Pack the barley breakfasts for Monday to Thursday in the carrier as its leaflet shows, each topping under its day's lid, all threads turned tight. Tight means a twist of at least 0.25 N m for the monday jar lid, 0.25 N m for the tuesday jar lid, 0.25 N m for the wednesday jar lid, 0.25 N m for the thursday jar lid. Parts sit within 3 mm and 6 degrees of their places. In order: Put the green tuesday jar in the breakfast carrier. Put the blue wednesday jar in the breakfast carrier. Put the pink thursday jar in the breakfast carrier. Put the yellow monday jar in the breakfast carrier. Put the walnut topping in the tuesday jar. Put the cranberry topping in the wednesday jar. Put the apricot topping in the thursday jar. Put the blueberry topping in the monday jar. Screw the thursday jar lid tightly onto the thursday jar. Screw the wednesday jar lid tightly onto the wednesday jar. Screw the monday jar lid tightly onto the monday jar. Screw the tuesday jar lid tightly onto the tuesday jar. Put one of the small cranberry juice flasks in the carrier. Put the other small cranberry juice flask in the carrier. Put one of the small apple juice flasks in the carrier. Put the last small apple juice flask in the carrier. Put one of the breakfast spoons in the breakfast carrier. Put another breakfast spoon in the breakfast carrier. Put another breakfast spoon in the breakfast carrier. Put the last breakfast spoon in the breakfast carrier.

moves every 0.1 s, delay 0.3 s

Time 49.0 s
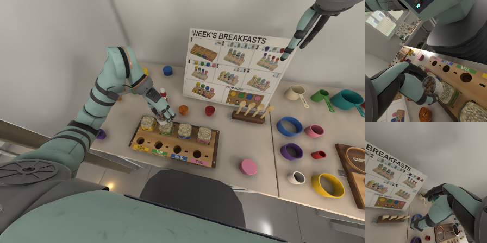C560 R565544323500600500575500566063t512501605i518577606m503577605e604495258 L478594307500600500413500549040t512488605i517434605m503436605e409594293 E513552

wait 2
L501502499501501500500
L501505499
L501506499501500500500
L501506499
L500507498
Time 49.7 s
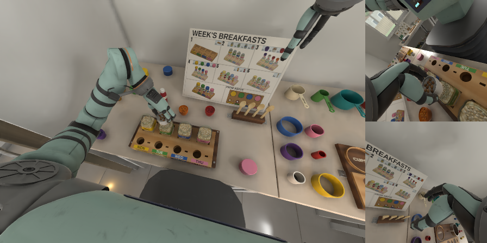C560 R565544323500600500575500566063t512501605i518577606m503577605e604495258 L479595307500600501413500550040t512488605i517434605m503436605e410594293 E513552

L500507498
L500507499
L500507499
L500505499
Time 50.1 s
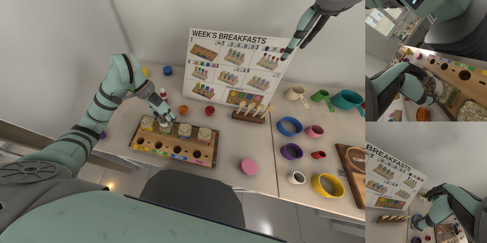C560 R565544323500600500575500566063t512501605i518577606m503577605e604495258 L479598307500600501413500550040t512488605i517434605m503436605e410597291 E513552

L500502499
L500500499t500486498
hold
hold
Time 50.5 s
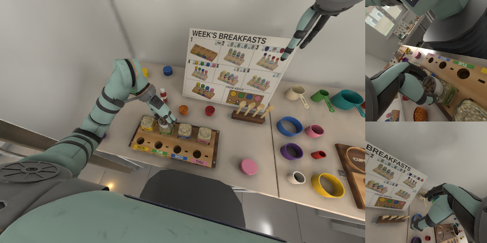C560 R565544323500600500575500566063t512501605i518577606m503577605e604495258 L479602307500600501413500550040t512488605i517434605m503436605e411599288 E513552

Lt500493499i500505499m500502499
Lt501500500i500501500m500501500
Lt500501500i500499500m500499500
L500499499t500501500i500498500m500498500
Lt500501500i500497500m500497500
Lt500502500i500497500m500497500
Lt500505500i500495500m500494500
Lt500504500
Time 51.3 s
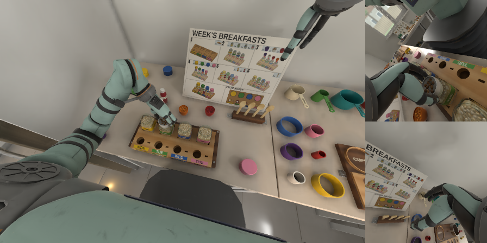C560 R565544323500600500575500566063t512501605i518577606m503577605e604495258 L479602307500600501413500550044t512490605i518433605m503435605e411599288 E513552

Lt500502500
hold
L500491499500498500500e502497504
L501477499500496500500e499489512
L506463499500489500500e499479521
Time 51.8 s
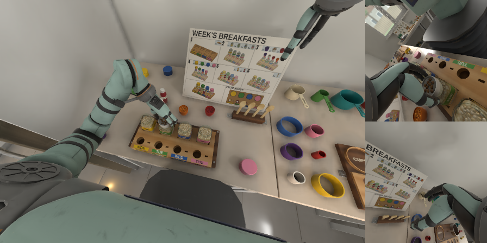C560 R565544323500600500575500566063t512501605i518577606m503577605e604495258 L479602307500600501413500550054t512494605i518428605m503428605e411599288 E513552

L514451499500479500500e502471528
L522445500500473500500e508463534
L528445499500471500500e513456536
L532447499500470499500e518449536
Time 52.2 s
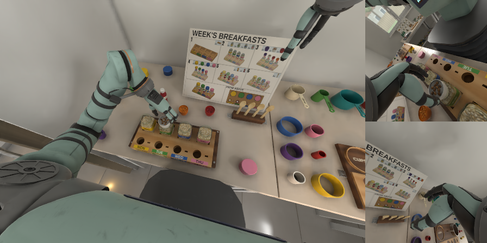C560 R565544323500600500575500566063t512501605i518577606m503577605e604495258 L480593307500600501409499542054t512494605i518427605m503428605e410594293 E513552

L534448499500470498500e521443533
L537452502499471498500e527440528
L542458507499471499500e534443523
L544477514500470499500e537459515
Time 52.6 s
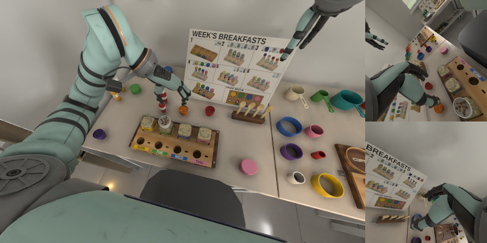C560 R565544323500600500575500566063t512501605i518577606m503577605e604495258 L492570308498600502400498500054t512494605i518427605m503428605e416574309 E513552

L543505522501470498500e534485508
L536528526501470498500e529507503
L527543526501470499500e523519501
L520550524501471499500e519523499
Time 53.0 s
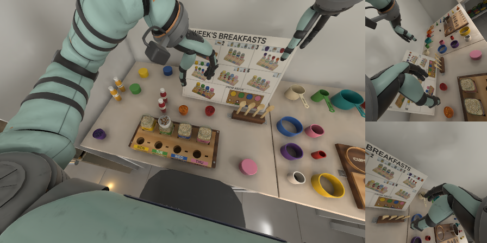C560 R565544323500600500575500566063t512501605i518577606m503577605e603495258 L509554311498600500410498456054t512494605i518427605m503428605e430549320 E513552

L516553522501471499500e519526497
L514554519502471499500e520526496
L513556516502470499500e522525494
L510554513501472499500e522525493
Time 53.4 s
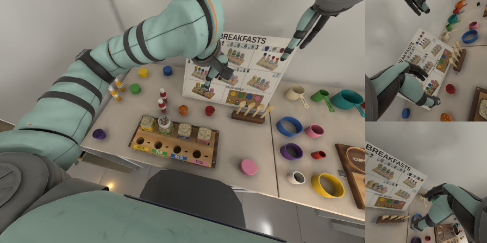C560 R565544323500600500575501566063t512501605i518577606m503577605e603495257 L522571323499600499439498421054t512494605i518427605m503428605e440553320 E513552

L506547509501476500500e519522492
L503537504501482500500
L501525501501488500500
L499515499501492500500
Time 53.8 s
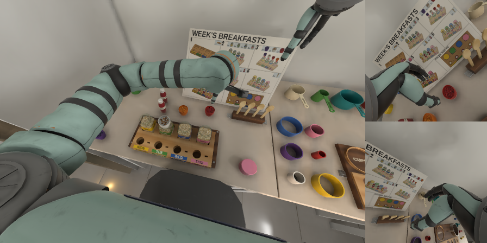C560 R565544323500600500575500566063t512501605i518577606m503577605e603495257 L528595331500600499479499402054t512494605i518427605m503428605e450563318 E513552

L499507498
L499503499500498500500
hold
hold
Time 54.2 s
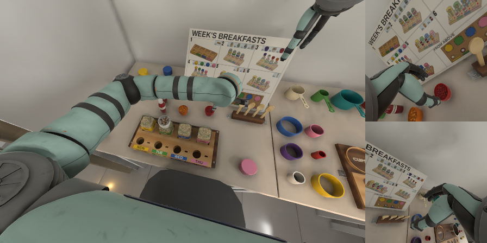C560 R565544323500600500575500566063t512501605i518577606m503577605e603495257 L529607332500600500500500400054t512494605i518427605m503428605e455569316 E513552

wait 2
L499498499
L498498499
hold
L499498499
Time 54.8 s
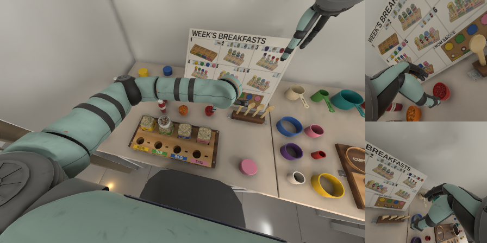C560 R565544323500600500575501566063t512501605i518577606m503577605e603495257 L529609332500600500502500400054t512494605i518427605m503428605e455569316 E513552

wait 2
L498504499t500502500i500498500m500498500
L498510499
L498516500
L498520500
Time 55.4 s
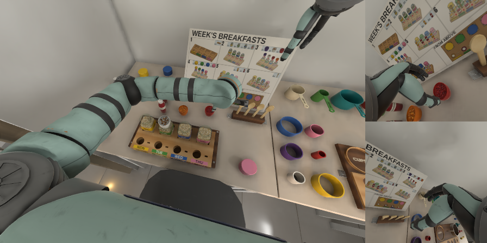C560 R565544323500600500575501566063t512501605i518577606m503577605e603495257 L529608332500600500501500400054t512494605i518427605m503428605e455569316 E513552

L498519500
L499517499
L499512499
L499507499
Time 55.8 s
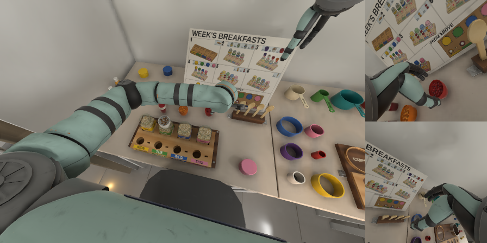C560 R565544323500600500575501566063t512501605i518577606m503577605e603495257 L529616333500600500501500400057t512496605i518426605m503426605e454573314 E513552

hold
L499499499
hold
hold
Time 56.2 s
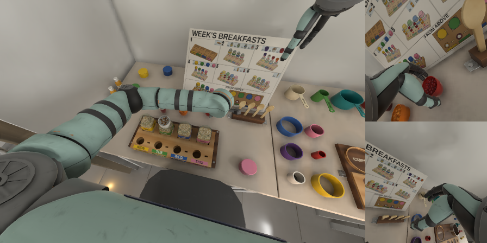C560 R565544323500600500575501566063t512501605i518577606m503577605e603495257 L528622333500600500501500400057t512496605i518425605m503426605e454577313 E513552

Lt500495500i500507500m500506500
Lt500489500i500512500m500511500
Lt500489500i500513500m500512500
Lt500489500i500512500m500512500
Lt501498500i500501500m501498500
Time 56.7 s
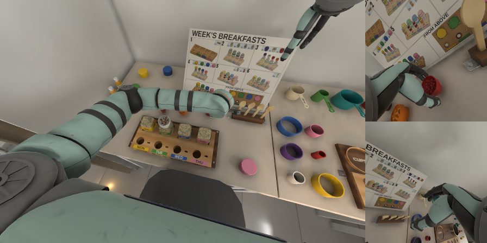C560 R565544323500600500575501566063t512501605i518577606m503577605e603495257 L528622333500600500501500400052t512494605i518429605m503429605e454577313 E513552

L499499499t501492499i500503499m501498499
Lt501486498i500505499m501500499
Li499508499m500503499
L499491499500503500500t501486498i499511498m500506499
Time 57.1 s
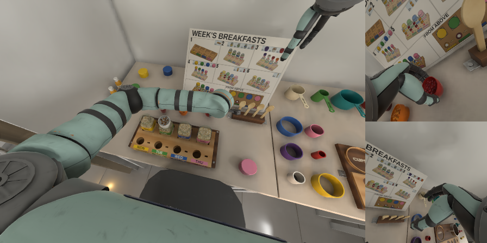C560 R565544323500600500575501566063t512501605i518577606m503577605e603495258 L528622333500600500501500400042t512490605i518435606m503435605e454577313 E513552

L499477499500507500500
L499462499500515500500
L499449499500525500500t501486498
L499441499500532500500
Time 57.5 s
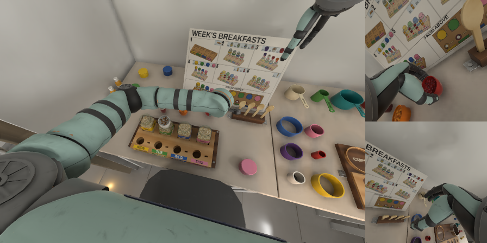C560 R565544323500600500575501566063t512501605i518577606m503577605e603495257 L528620333500600500498500400040t512488605i518434605m503435605e453576313 E513552

L499438499500534500500
L498438499500534500500
L497439497499533500500
L490447489499533500500
